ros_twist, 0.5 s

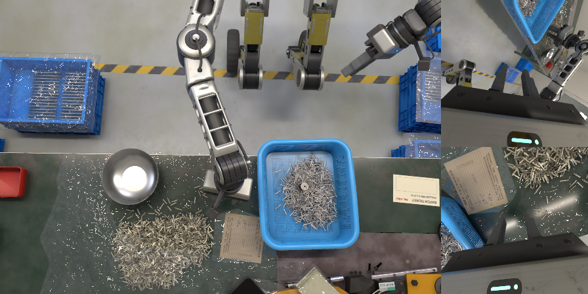R 666 -219 47, 24 -5 -97, -20 -98 0, 38. L 366 78 187, 36 -61 -71, 35 -61 71, 31. Camera 725 -230 1022, -20 0 -98, -1 100 0

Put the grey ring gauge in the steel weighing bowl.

right_twist: {linear: {x: -0.002, y: 0.018, z: 0.034}, angular: {x: 0.00, y: 0.00, z: 0.02}}
right_gripper: {position: 0.038}
left_twist: {linear: {x: 0.000, y: 0.000, z: 0.000}, angular: {x: 0.00, y: 0.00, z: 0.00}}
left_gripper: {position: 0.031}
